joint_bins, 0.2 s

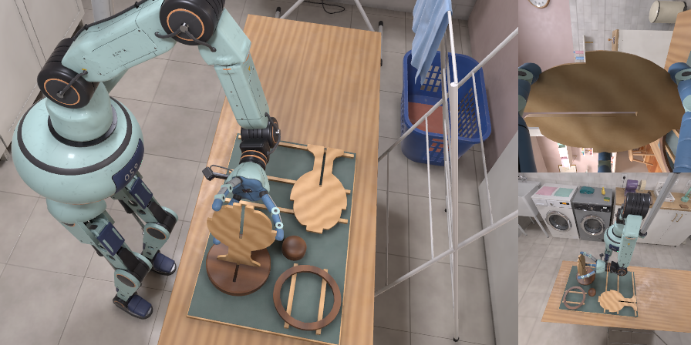R joints -10 40 117 -91 89 11, 460 -168 1057, 20 -98 -3, 47 12 -88, 142, tips 0 -84 145, 73 42 145, -75 43 144. Torso joints 301. Base. Camera 658 -655 1977, -18 56 -81, 93 37 5

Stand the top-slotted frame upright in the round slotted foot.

127 130 129 128 129 134 248 128 128 128 128 128 128 128 128 128 128 128 128 128
